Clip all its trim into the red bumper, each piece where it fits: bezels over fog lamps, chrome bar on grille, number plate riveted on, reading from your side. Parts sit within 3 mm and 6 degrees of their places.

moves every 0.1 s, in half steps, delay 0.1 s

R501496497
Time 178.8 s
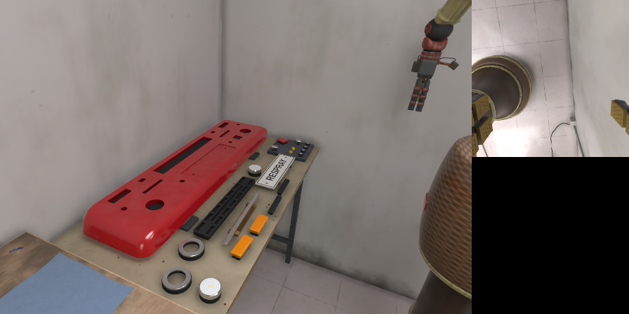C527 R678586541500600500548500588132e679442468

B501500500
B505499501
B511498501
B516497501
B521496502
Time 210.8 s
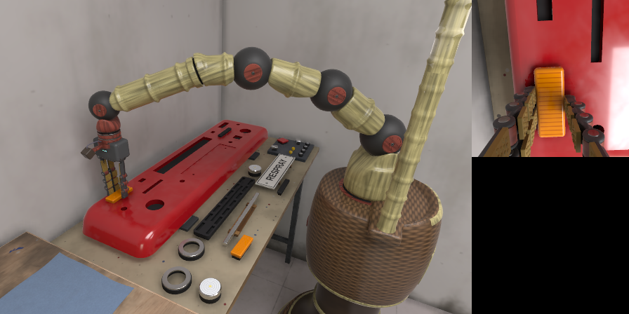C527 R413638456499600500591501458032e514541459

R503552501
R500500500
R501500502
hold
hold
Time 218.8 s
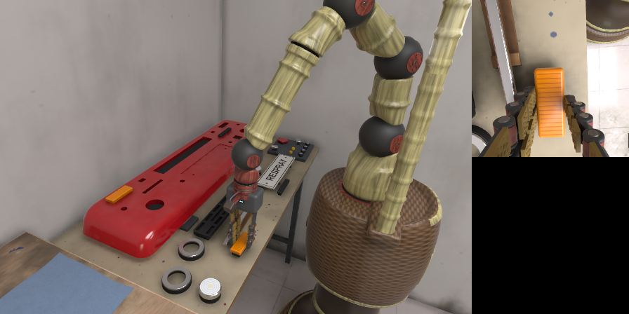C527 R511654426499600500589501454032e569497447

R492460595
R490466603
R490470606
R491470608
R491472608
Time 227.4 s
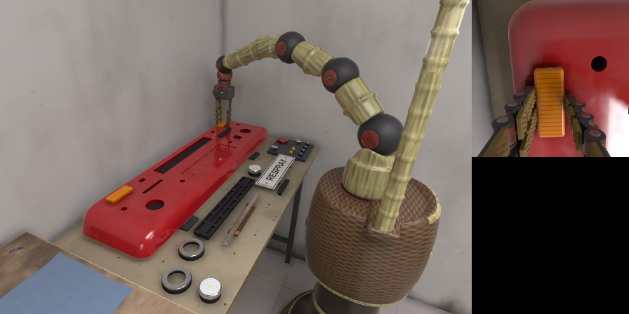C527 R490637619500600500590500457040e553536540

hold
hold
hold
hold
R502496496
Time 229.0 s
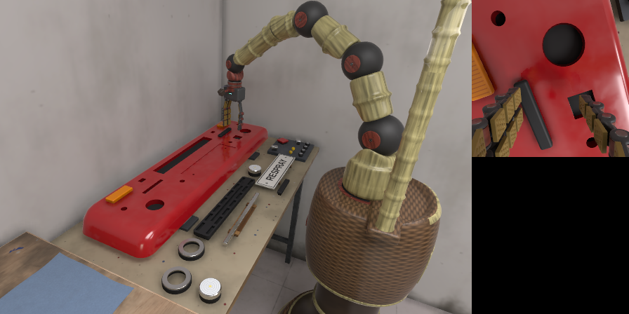C527 R503631590499600501572501431069e564511520

R543500403497530499500
R543502403499530498500
R543504403499532498500
R544502405499532498500
R544502405497530499500
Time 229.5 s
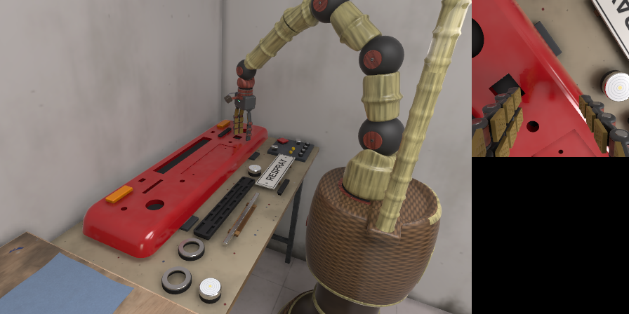C527 R516633562500600501546501411069e575497502

R542508406497530499500
R541522411498530501500
R536540425500530500500
R522560451499532498500
R510568476497528499500
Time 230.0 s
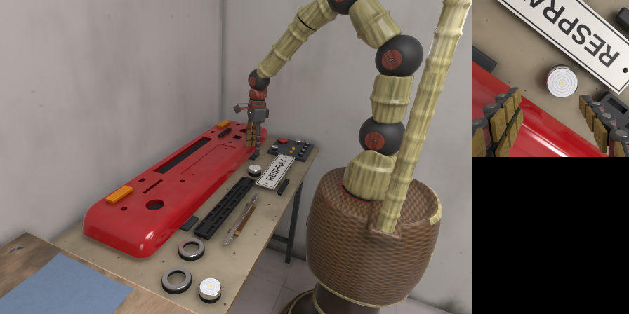C527 R526639540500600501519501402069e579495493

R505560494497516499500
R503538501500506500500
R504516499
R503500498
hold
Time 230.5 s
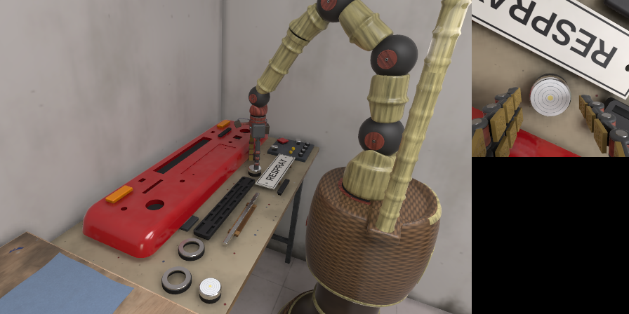C527 R527651539500600500509500400069e575499497

hold
hold
hold
R501496502
R501496502
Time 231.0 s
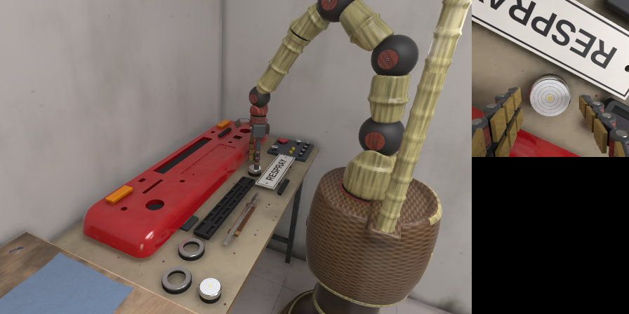C527 R527651539500600500509500400069e575499497

hold
hold
R502504499
R502514499
R502520499
R502522499
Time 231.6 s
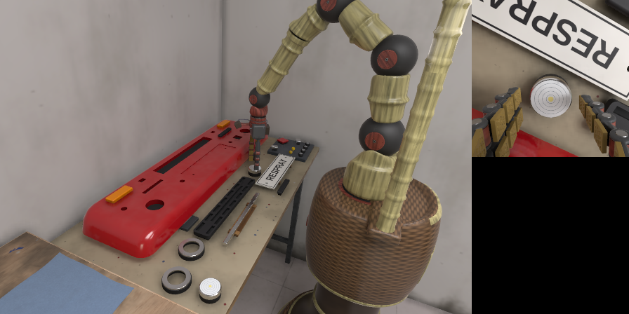C527 R526653539500600500509500400069e573500498

R503518498
R503512498
R503504501
hold
hold
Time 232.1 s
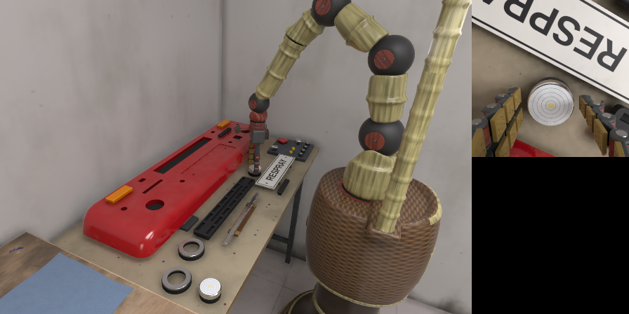C527 R527657539500600500509500400069e572502500

hold
hold
hold
R502496496
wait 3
R503498501498500501460
R503498501498500501460
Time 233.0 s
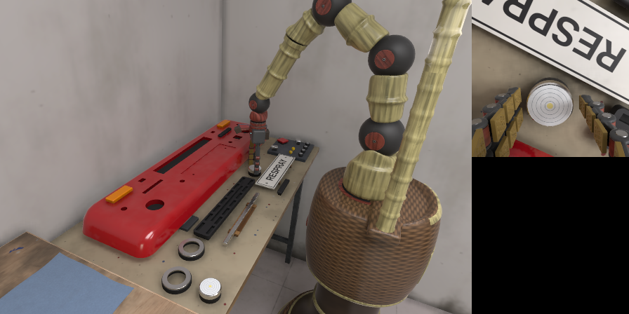C527 R527657539500600500509500400069e572502499

R502498499501500502460
hold
R502496499
R500496500500500500460
R500496500500500500460
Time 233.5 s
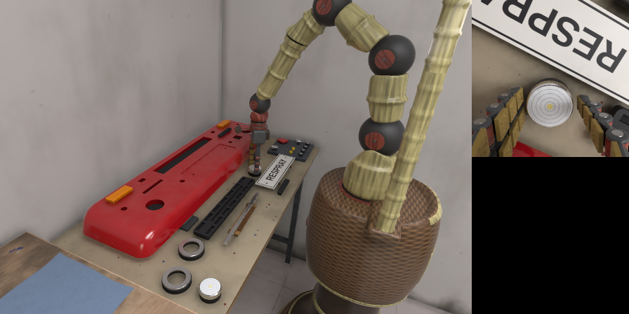C527 R527657539499600500509501400057e572502499

R502498499500500500460
R502498499500500500490
R502498499500500500490
R502498499500500500490
hold
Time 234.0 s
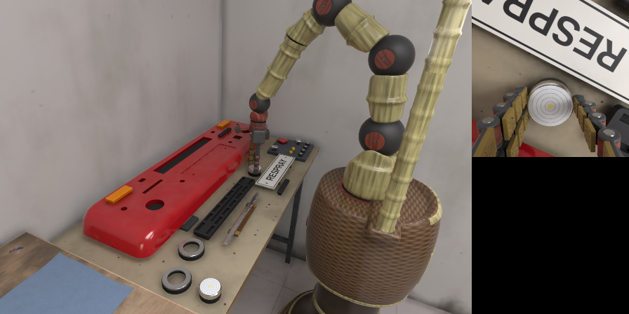C527 R527657539500600500509500400054e572502499

R502486499
R502466499500502500500
R501440502500506500500
R503416501500512500500
R500402510500518500500
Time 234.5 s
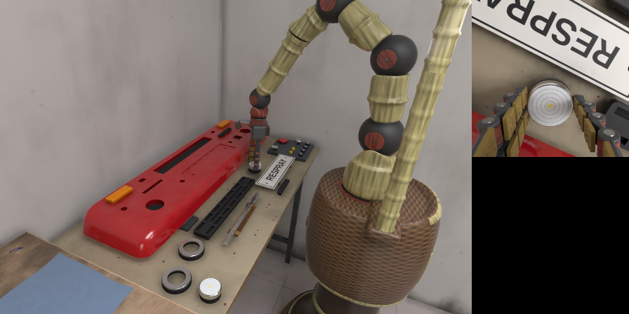C527 R527651539499600501507501400053e575499497

R498400528499520498500
R492420556499520498500
R487450584499518498500
R485476602500518500500
R485488609500520500500
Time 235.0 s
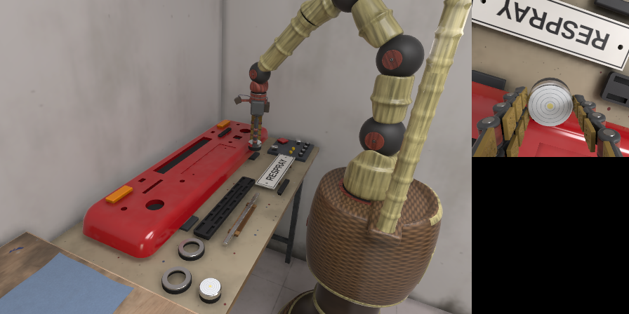C527 R525630549500600500490500400053e582492494

R487490608501520502500
R487492608503520501500
R487492608503518501500
R486492607503518501500
R485494602503520501500
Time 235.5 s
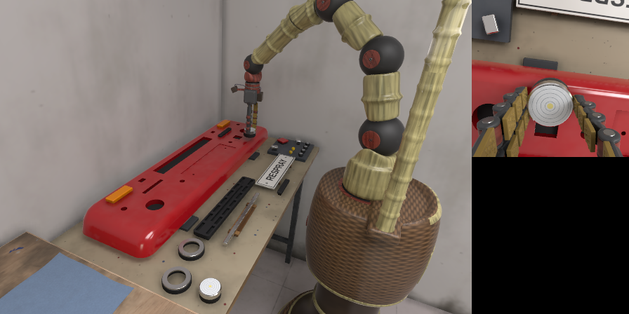C527 R521628579500600499472499404053e576501511

R488498593503520501500
R489506573503516501500
R493516546503510501500
R497516521
R501506504503502501500
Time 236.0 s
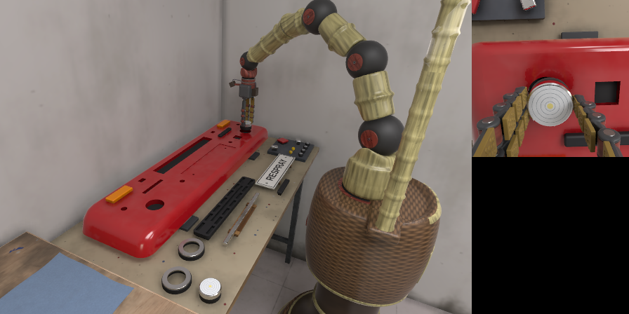C527 R517631602500600500458500409053e570511526

hold
hold
hold
hold
hold
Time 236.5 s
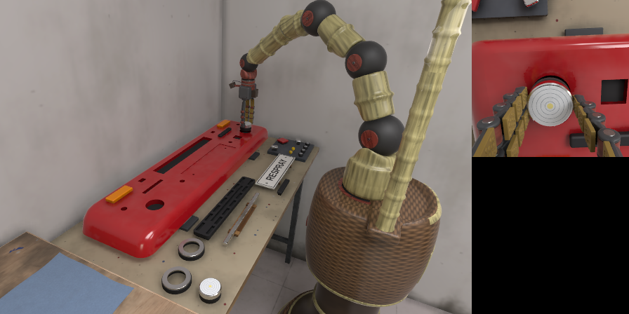C527 R517631602500600501457500410053e570512526

R499496496
hold
hold
hold
R502498499
R501500497
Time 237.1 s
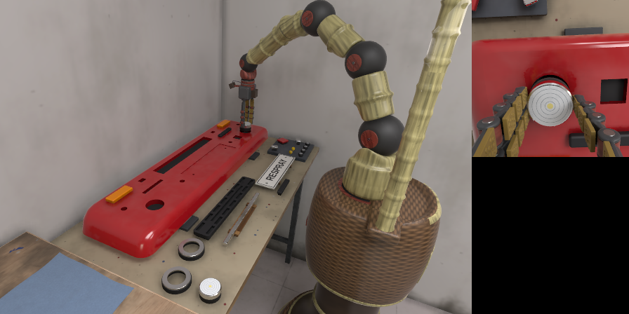C527 R517631602500600501457500409053e570512526

R501502497
R501506497
R502508496
R502508496
R501506497
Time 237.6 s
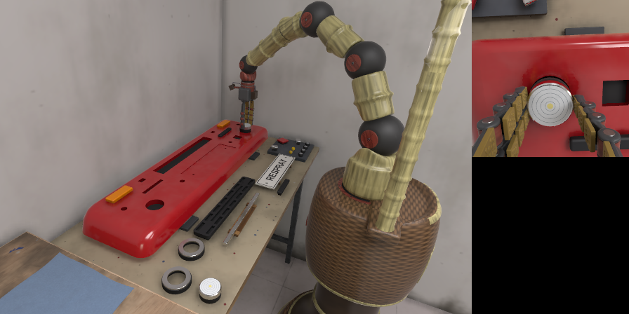C527 R517634602500600500457500409053e570513527

R501506497
R501506497
R501508497
R501508497
R501508497
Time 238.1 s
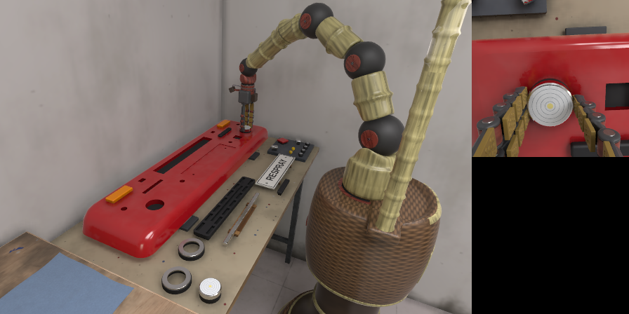C527 R517637602500600500457500409053e569514527

R501506497
R501512497
R501516497
R501520497
R499524498
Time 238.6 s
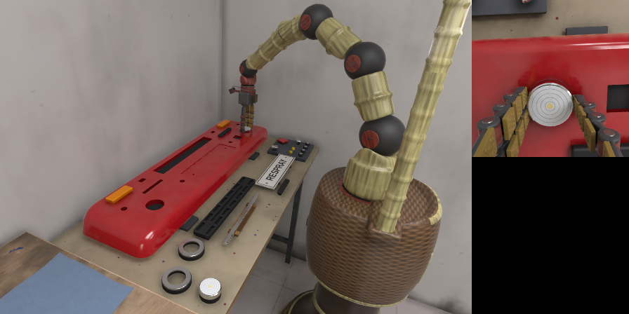C527 R517638602500600501458500409053e569515528

R499530498
R499534498
R499540498
R501544497
R500500500
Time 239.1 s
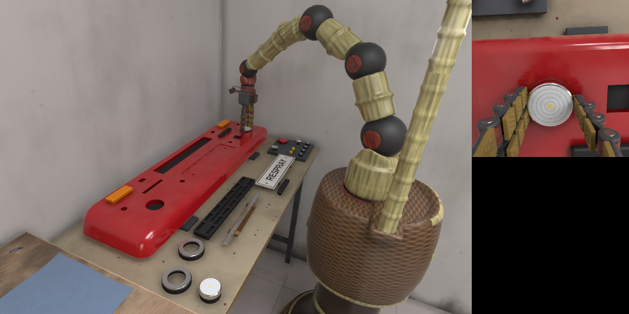C527 R517638602500600501457501409053e568516529

hold
hold
hold
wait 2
R499494498
R499490498
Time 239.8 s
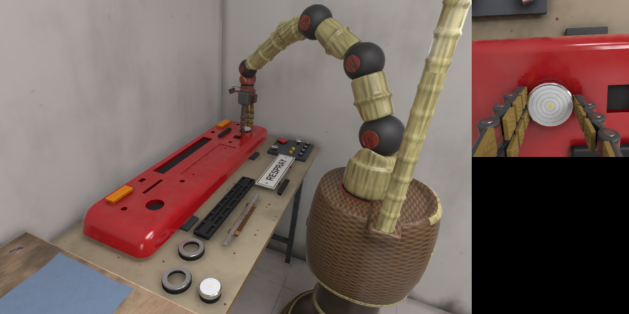C527 R517638602501600500457501410053e569515528

hold
hold
R502494496500500500500
hold
hold
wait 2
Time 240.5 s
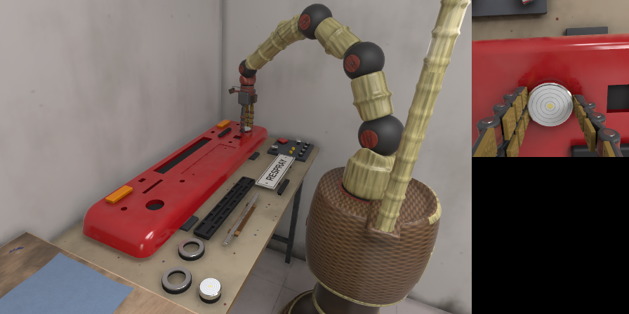C527 R517638602501600500457501410053e569514527

hold
hold
hold
R502496496500500500516
hold
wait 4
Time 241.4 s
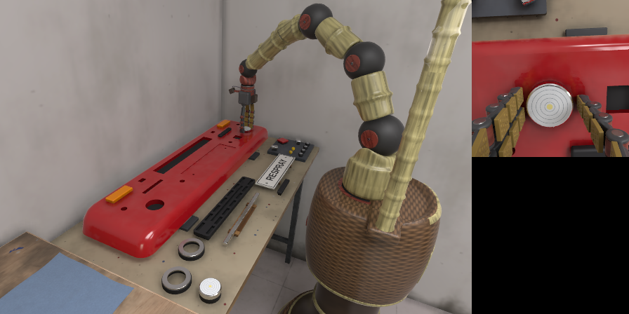C527 R517637602501600500457501410069e569514527

R499494498
R499476496501500502500
R498462487
R496462462501500502500
R492474435
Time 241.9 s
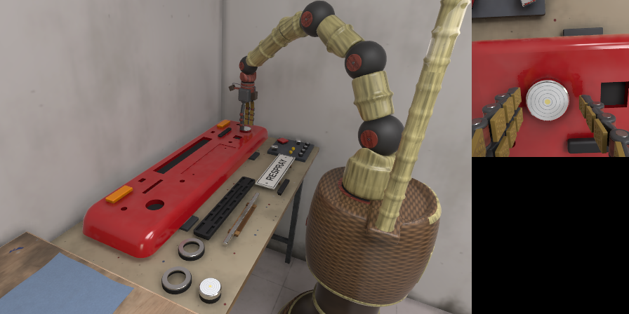C527 R517633600500600501457501410069e570512526

R490486415
R490492407
R490496403
R491498405498498501500
R491500405498492501500
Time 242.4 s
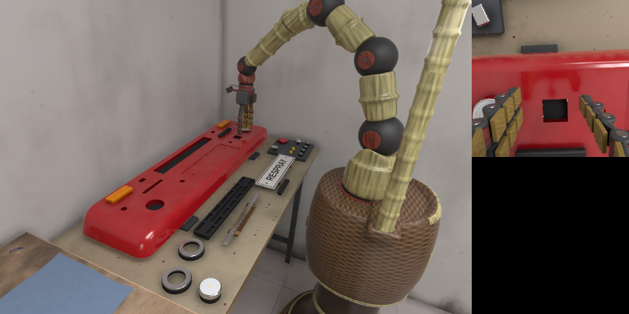C527 R514631575499600501458501409069e572502510

R491500405498482501500
R490500403499456498500
R490500403499434498500
R488500404497422499500
R491500405497420499500
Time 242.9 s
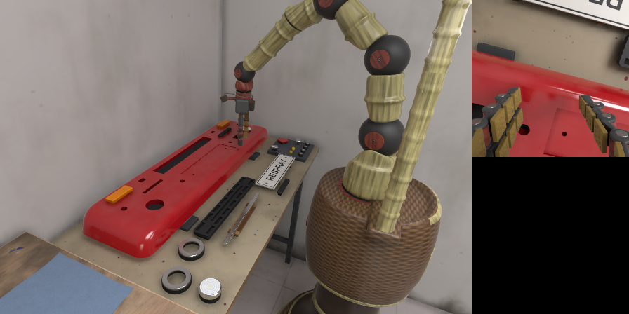C527 R511632550500600501501501400069e574496497

R492500406498422501500
R491502405498422501500
R491500405497422499500
R489500406497422499500
R490500407497422499500
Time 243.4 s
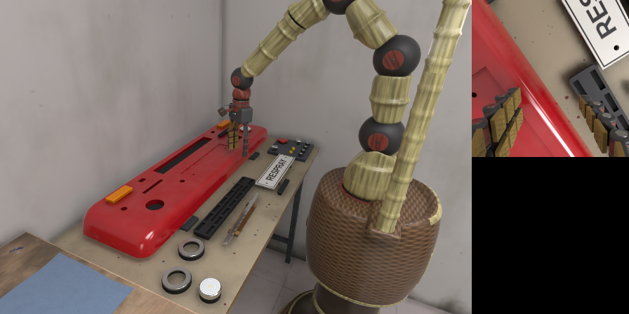C527 R508633524500600501567501426069e575493485

R490500407498422501500
R490500407498422501500
R492502406497422499500
R490502407497422499500
R491502416497428499500
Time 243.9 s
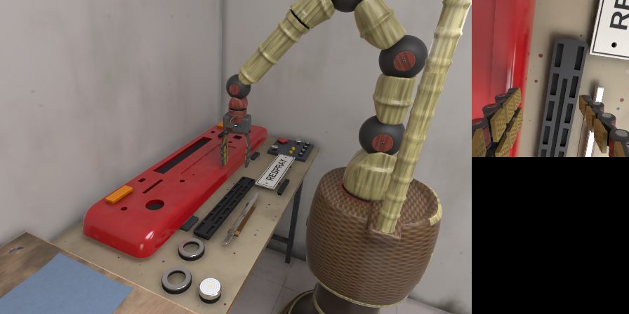C527 R505634499500600501599500489069e576491476

R495498450498456501500
hold
hold
hold
hold
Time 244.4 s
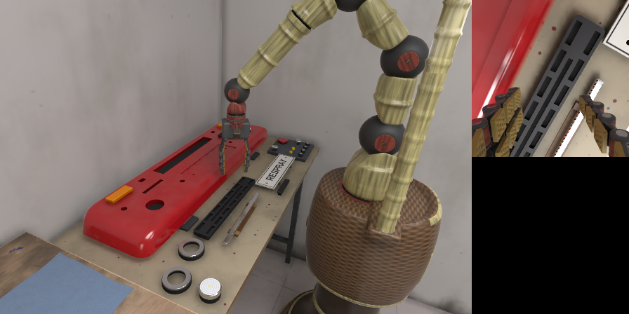C527 R504634493500600500600500509069e576491473

hold
hold
R504496502
hold
hold
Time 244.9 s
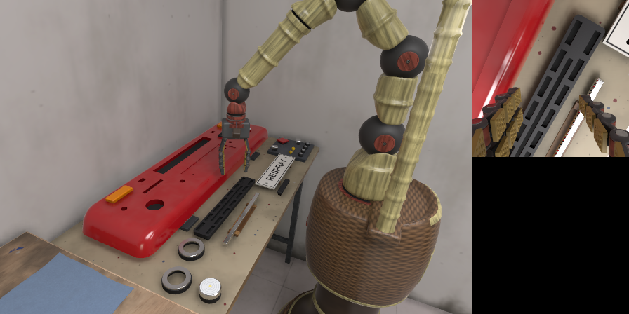C527 R504634493500600500600500509069e576491473

hold
R499500462500468500500
R493504422500436500500
R491508405500422500500
R491508405498420501500
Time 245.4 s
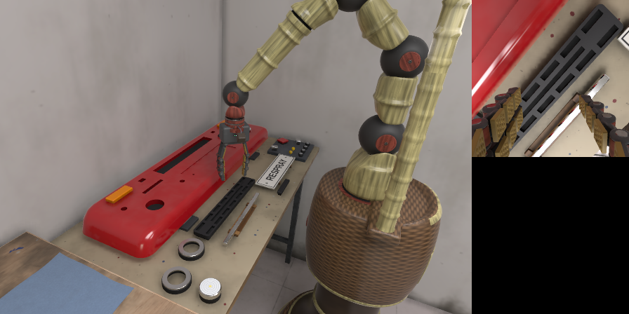C527 R503635480500600500590500544069e575491469

R492508406497420499500
R493508408497422499500
R491510409498434501500
R490508407498448501500
R492508406498470501500
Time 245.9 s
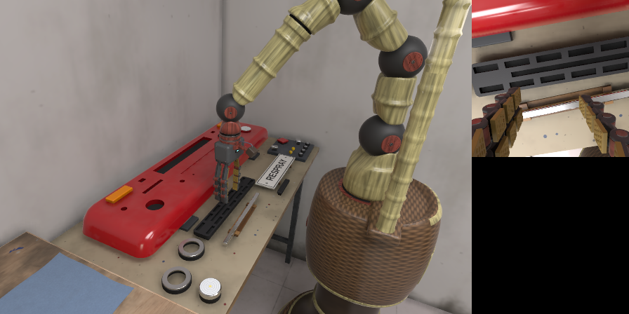C527 R500638455500600501546499589069e571493460

R492508406
R492508406
R490508407
R492508406
R492508406
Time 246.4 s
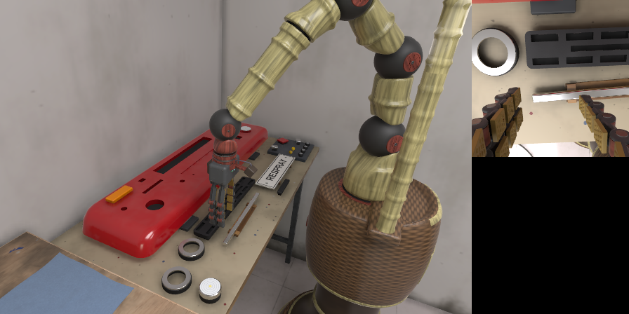C527 R497641430500600501542499591069e566496449

R492508406
R490508407
R490508407
R490508407
R492508406
